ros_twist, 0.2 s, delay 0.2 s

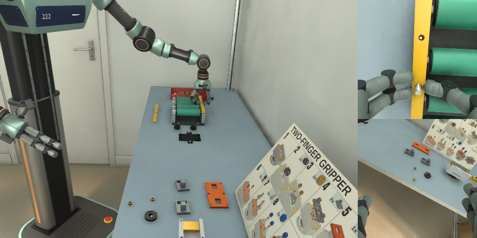R 387 -327 1003, 71 42 -56, 68 -60 41, 126, tips 0 -75 146, 12 74 147, -12 74 147. L 491 543 863, 3 1 -100, -89 -45 -3, 11, tips 0 16 129, 12 -12 130, -12 -12 131. Base. Camera 989 -798 1406, -39 83 -41, 90 44 3

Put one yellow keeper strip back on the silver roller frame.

right_twist: {linear: {x: 0.000, y: 0.000, z: 0.000}, angular: {x: 0.00, y: 0.00, z: 0.00}}
right_gripper: {position: 0.126}
right_thumb: {thumb_x: 0.000, thumb_y: 0.000, thumb_z: 0.000}
right_index: {index_x: 0.000, index_y: 0.000, index_z: 0.000}
right_middle: {middle_x: 0.000, middle_y: 0.000, middle_z: 0.000}
left_twist: {linear: {x: 0.000, y: 0.000, z: 0.000}, angular: {x: 0.00, y: 0.00, z: 0.00}}
left_gripper: {position: 0.000}
left_thumb: {thumb_x: 0.000, thumb_y: 0.021, thumb_z: 0.008}
left_index: {index_x: 0.000, index_y: -0.019, index_z: 0.009}
left_middle: {middle_x: 0.000, middle_y: -0.019, middle_z: 0.009}
cmd_vel: {linear: {x: 0.000, y: 0.000}, angular: {z: 0.00}}
